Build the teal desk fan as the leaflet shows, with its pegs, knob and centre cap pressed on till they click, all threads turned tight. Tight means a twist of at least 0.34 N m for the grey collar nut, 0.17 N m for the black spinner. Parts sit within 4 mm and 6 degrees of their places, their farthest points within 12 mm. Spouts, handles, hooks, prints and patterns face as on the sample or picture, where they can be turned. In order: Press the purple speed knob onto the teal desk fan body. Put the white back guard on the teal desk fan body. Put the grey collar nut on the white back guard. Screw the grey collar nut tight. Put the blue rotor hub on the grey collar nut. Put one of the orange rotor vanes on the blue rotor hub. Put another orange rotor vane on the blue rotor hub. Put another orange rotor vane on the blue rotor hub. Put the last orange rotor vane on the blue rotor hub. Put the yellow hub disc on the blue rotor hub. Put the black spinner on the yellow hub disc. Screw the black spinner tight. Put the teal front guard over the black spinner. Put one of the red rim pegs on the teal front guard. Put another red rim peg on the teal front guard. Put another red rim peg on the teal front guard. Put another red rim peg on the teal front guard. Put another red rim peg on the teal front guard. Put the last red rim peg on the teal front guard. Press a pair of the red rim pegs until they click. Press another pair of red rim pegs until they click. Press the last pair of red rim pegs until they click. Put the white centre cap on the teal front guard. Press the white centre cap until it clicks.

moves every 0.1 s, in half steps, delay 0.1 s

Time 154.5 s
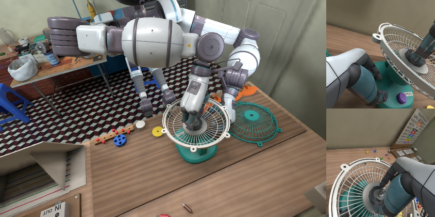C546 R512618343501600500438501422026t519525653i522589655m509554587e417547383 L528648355422560481466485593018t521469653i522414655m509446593e610626493

R502512496502512502500
hold
hold
R505512494
hold
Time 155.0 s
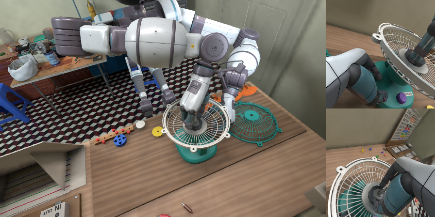C546 R512618343500600501432501427026t519525653i522589655m509554588e420548383 L528648355422560481466485593019t521469653i522414655m509446593e610626493

R505512494500510500500
R505512494500520500500 Li494487501
R505512494502532500500e530506503
R505512494502540500500
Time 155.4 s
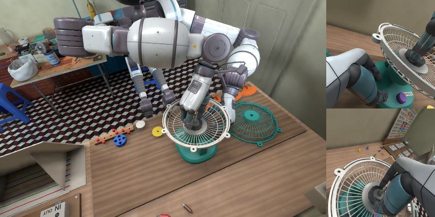C546 R512618343501600500426501433025t520526653i522588655m509554588e422548383 L528648355422560481466485593019t521469653i522414655m509446593e610626493

R503512494502538500500
R503512494502530500500
R503512494502516500500 Li494487501
Li495487501
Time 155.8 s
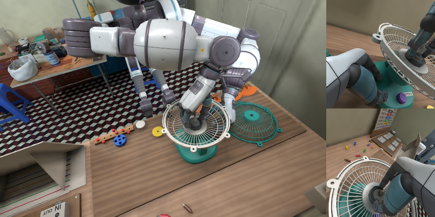C546 R512618343501600501412501452023t522527653i522587654m509554588e428550384 L528648355422560481466485593018t521469653i522414655m509446593e610626493

R502512496
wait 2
R502512496500510500500
R502512496500520500500e519492508
R503512494502532500500e530484515 Li495488501
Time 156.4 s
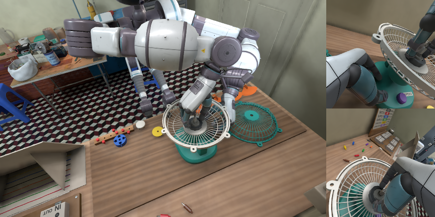C546 R512618343501600500411501455023t522527653i522587654m509554588e429550384 L528648355422560481466485593018t521469653i522415655m509446593e610626493

R503512494502538500500e535490514
R503512494502536500500
R503514494502528500500e523502507 Li495488500
R502514496502516500500t501506499i501494499
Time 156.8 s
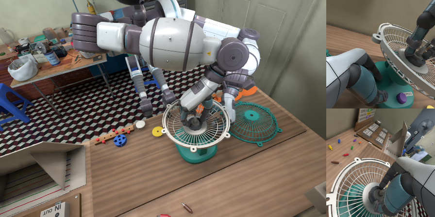C546 R512618343501600500403501476023t521527653i522586654m509554588e434548386 L528648355422560481466485593018t521469653i522415655m509446593e610626493

hold
Rt502507499i501493499m500500499
Rt502508499i500492499
Rt503509499i501491499
R503514494502504500500t503511498i501490498m500500499
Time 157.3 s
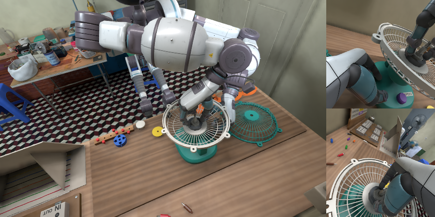C546 R512618343501600500401501483021t519528653i523585654m509554587e436548387 L528648355422560481466485593018t521469653i522415655m509446593e610626493

R504514496502512500500t502512498i501489498m500500499
R505516494502524500500t502510498i501490498m500500498
R505516494502534500500t502510498i501489497e525506507
R504516496502538500500e529496513
